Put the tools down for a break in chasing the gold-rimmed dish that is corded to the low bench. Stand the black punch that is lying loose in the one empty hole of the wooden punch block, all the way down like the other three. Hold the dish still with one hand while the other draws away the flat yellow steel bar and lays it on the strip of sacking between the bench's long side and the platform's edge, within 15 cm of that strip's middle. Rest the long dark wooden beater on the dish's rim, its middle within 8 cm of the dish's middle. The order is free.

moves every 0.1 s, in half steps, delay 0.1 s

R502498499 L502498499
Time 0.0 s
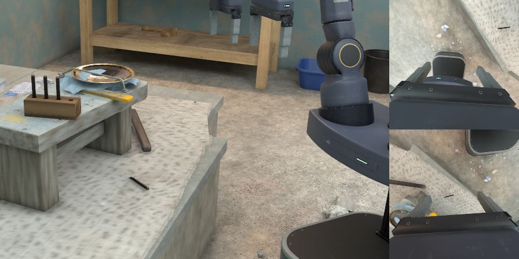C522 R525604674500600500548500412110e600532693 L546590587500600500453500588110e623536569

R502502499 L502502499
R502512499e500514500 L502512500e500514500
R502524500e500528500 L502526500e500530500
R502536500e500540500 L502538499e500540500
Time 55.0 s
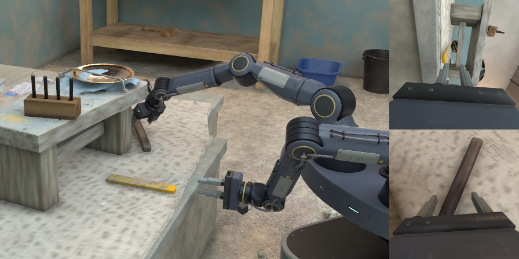C522 R454717772460579547576499566082e548643722 L511712645403500525500400500026e576646588

R500514498
R502504499
R502498500
R502498500
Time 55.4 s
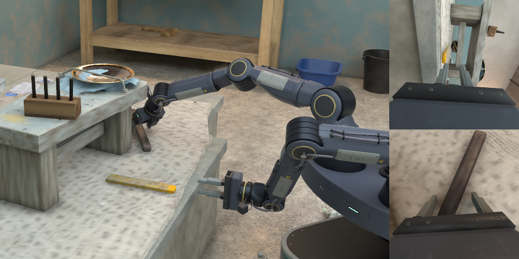C522 R454720771460579547575499566082e547645721 L511712645403500525500400500026e576646588

hold
R502496500500500500460
R502496500500500500460
R502498499500500502460
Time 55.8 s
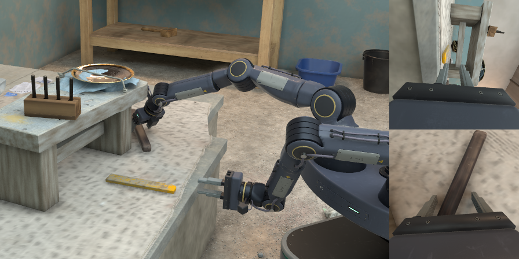C522 R454720772460579547575499566082e547645721 L511712645403500525500400500026e576646588

hold
R502496500500500500460
R502496500500500500460
R500498498500500500490
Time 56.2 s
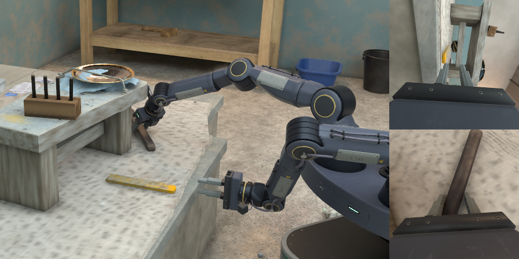C522 R454720772460579547576500565045e547645721 L511712645403500525500400500026e576646588

R500500498500498500490
R501500496500496500490
R500500498500496500490
R500500498500498500490
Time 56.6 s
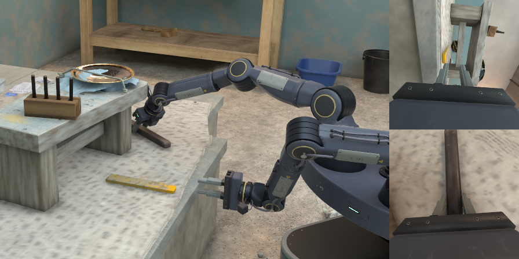C522 R454720771460579547576500565034e547645721 L511712645403500525500400500026e576646588

R502496499500498500466
R502496499
hold
hold
R502486499500500500500
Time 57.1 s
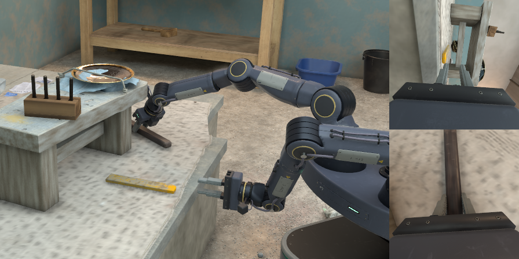C522 R454720771460579547576500565033e547645721 L511712645403500525500400500026e576646588

R502474499
R508450502
R516430502501498502500
R529412501501496502500
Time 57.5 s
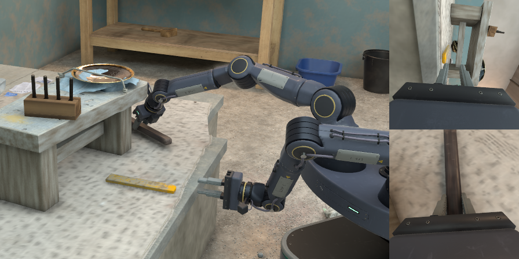C522 R455715771460579546576500565033e548641722 L511712645403500525500400500026e576646588

R539404499500494500500
R549404502500492500500
R555406501500492500500
R559402502500492500500
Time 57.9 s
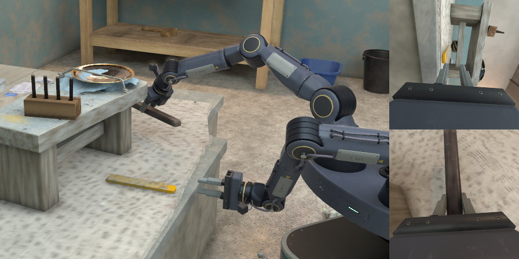C522 R464694772458579545572500569033e562617727 L511712645403500525500400500026e576646588

R556402499500492500500
R546408490500492500500
R534410477500492500500
R518414459500492500500
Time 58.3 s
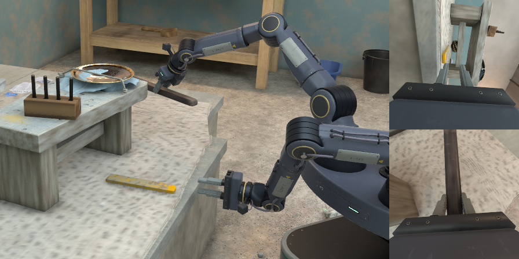C522 R475675771455579542568500573033e574602726 L511712645403500525500400500026e576646588

R501416443500492500500
R488422429500492502500
R482420422500492502500
R482422420500492500500
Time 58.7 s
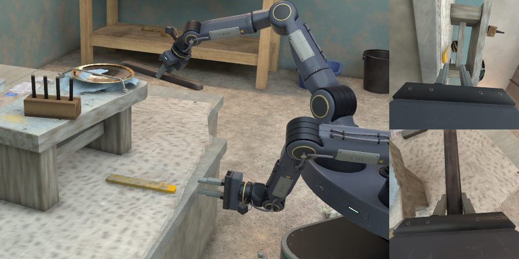C522 R475660760453579539564500577033e577594722 L511712645403500525500400500026e576646588

R480422419502492500500
R478430421501492502500
R473434417500490502500
R466448420500492502500
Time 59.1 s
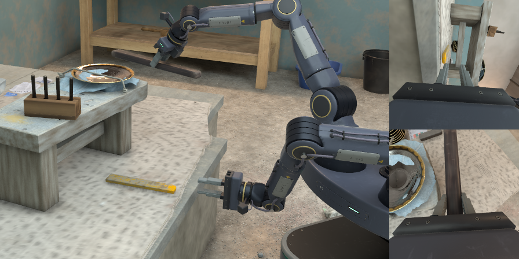C522 R470643740450579536559500581033e576588714 L511712645403500525500400500026e576646589

R456460417500492502500
R446478417502492500500
R439488419502492500500
R437498437500492502500
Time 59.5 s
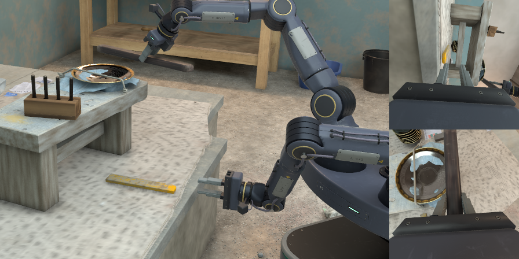C522 R459636723449579533554500584033e566592709 L511712645403500525500400500026e576646588

R436504460500494502500
R436512491500496502500
R440518510501496502500
R454522520
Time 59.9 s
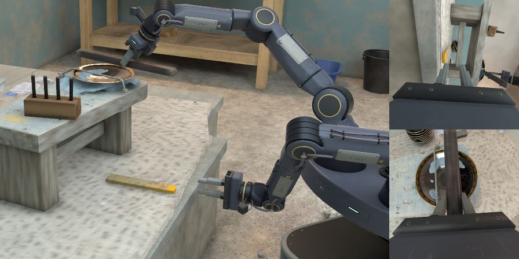C522 R445639716448579531550500586033e552603704 L511712645403500525500400500026e576646589

R469520517
R483514512
R495508505
hold
